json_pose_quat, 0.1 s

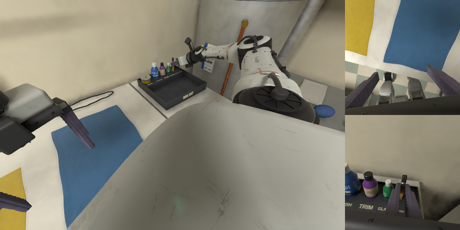R 491 -832 93, 79 -35 -50, -40 -92 0, 12. L 367 -64 201, 0 0 -100, 0 -100 0, 128. Base. Head -63 45. Camera 107 -72 476, 32 -62 -71, -89 -46 0
{"right": {"position": [0.491, -0.832, 0.093], "rotation": [0.102, 0.848, -0.178, 0.488], "gripper": 0.012}, "left": {"position": [0.367, -0.064, 0.201], "rotation": [0.000, 1.000, 0.001, 0.000], "gripper": 0.128}, "base": [0.000, 0.000, 0.000], "head": [-1.093, 0.792]}

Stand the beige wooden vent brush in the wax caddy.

{"right": {"position": [0.491, -0.833, 0.093], "gripper": 0.027}}
